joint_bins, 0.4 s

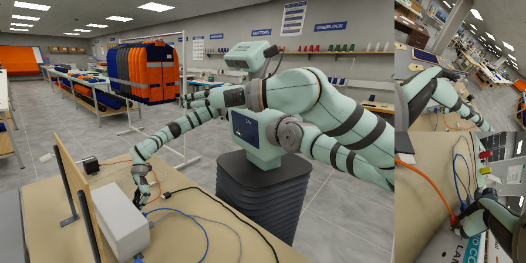R joints 72 26 -52 71 97 -60 -63, 615 43 50, 53 17 -83, -36 93 -3, 4, tips 16 28 104, 13 51 105, 5 37 54. L joints 23 95 28 118 138 -51 95, 441 229 482, 5 -99 -16, -99 -8 15, 81, tips 13 10 103, 18 -89 104, 3 -89 105. Torso joints 174. Base. Camera 640 636 565, -38 -85 -36, -91 41 1

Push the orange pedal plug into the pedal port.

130 124 129 118 131 127 122 0 128 129 128 128 127 127 128 128 128 129 128 126 127 129 128 127 255 128 128 128 128 128 128 128 128 128 128 128 128 128
